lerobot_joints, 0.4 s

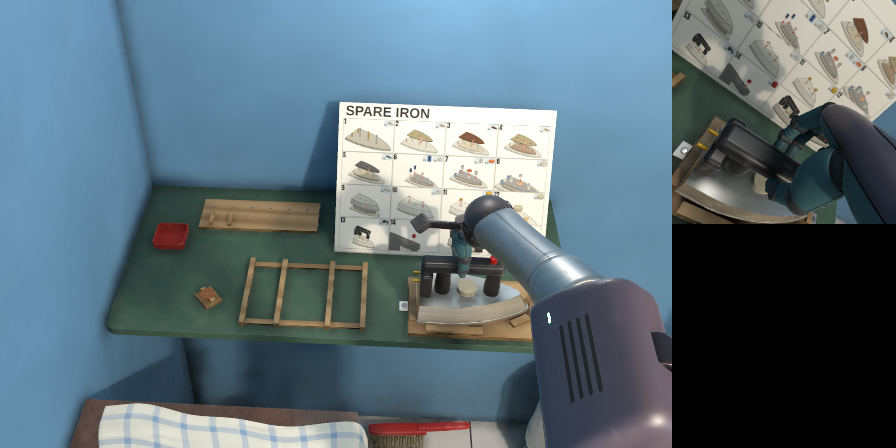R joints -7 -1 -36 112 -19 34 28, 432 -228 976, 0 -1 -100, 71 -71 1, 27, tips 15 25 124, 24 67 125, 6 67 125, -10 41 58, -21 40 53. Torso joints 545. Base. Camera -202 623 2014, 56 -48 -67, -66 -75 0
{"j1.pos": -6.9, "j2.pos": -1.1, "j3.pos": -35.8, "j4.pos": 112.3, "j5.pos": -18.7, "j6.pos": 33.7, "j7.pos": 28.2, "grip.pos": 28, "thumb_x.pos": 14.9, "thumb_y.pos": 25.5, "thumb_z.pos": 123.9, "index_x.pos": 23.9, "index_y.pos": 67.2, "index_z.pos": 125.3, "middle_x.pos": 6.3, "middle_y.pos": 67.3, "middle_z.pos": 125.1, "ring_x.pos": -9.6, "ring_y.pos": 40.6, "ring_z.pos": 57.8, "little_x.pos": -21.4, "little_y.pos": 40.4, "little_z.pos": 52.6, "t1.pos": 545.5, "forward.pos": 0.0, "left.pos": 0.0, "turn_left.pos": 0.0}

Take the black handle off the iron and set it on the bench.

{"j1.pos": -6.9, "j2.pos": -1.6, "j3.pos": -35.7, "j4.pos": 111.3, "j5.pos": -18.6, "j6.pos": 35.1, "j7.pos": 27.8, "grip.pos": 12, "thumb_x.pos": 15.9, "thumb_y.pos": 44.5, "thumb_z.pos": 119.0, "index_x.pos": 22.7, "index_y.pos": 57.5, "index_z.pos": 122.9, "middle_x.pos": 5.6, "middle_y.pos": 56.9, "middle_z.pos": 121.2, "ring_x.pos": -10.6, "ring_y.pos": 41.8, "ring_z.pos": 56.5, "little_x.pos": -21.2, "little_y.pos": 40.7, "little_z.pos": 52.1, "t1.pos": 545.5, "forward.pos": 0.0, "left.pos": 0.0, "turn_left.pos": 0.0}
